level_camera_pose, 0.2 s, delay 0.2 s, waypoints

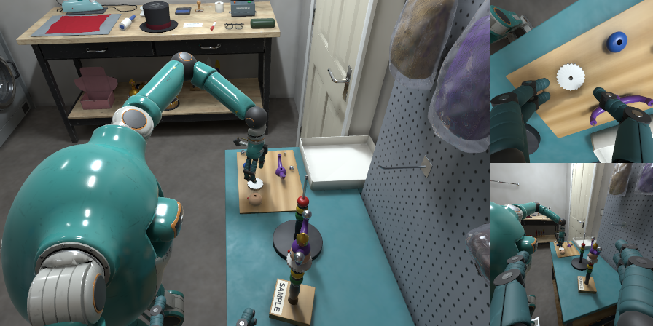R -72 523 254, 26 7 96, 96 -13 -25, 126, tips 0 -75 146, 12 74 147, -12 74 147. L 31 855 943, 1 100 -1, 44 0 90, 66, tips 0 43 145, 12 -41 146, -12 -41 147. Base. Camera 934, -1 65 76, 100 1 0
R482631313526507596596487475126t500500500i500500500m500500500 L508714486501600499544500590066t500500500i500500500m500500500 B500500500

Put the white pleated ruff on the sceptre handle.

R482631313527507596596487474126 L508719486501600499544500590066
